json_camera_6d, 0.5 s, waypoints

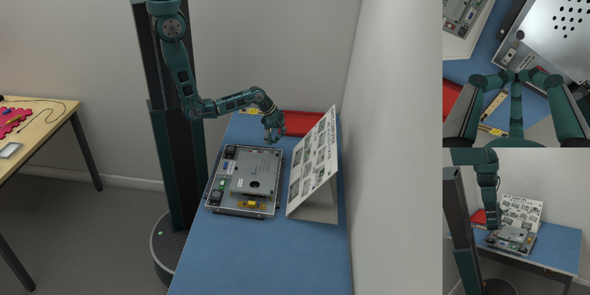R 226 -31 1562, 5 78 63, -99 -4 13, 8, tips 0 -11 152, 11 6 151, -11 6 151. Base. Camera 1043, -5 -79 -62
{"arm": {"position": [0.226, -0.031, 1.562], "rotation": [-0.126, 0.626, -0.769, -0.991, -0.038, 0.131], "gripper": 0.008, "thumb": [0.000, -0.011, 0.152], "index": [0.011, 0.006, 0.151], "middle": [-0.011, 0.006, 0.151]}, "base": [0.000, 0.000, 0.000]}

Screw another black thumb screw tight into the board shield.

{"arm": {"position": [0.220, 0.042, 1.459], "rotation": [-0.402, 0.584, -0.705, -0.914, -0.210, 0.348], "gripper": 0.000, "thumb": [0.000, -0.004, 0.148], "index": [0.002, 0.001, 0.146], "middle": [-0.002, 0.001, 0.146]}, "base": [0.000, 0.000, 0.000]}
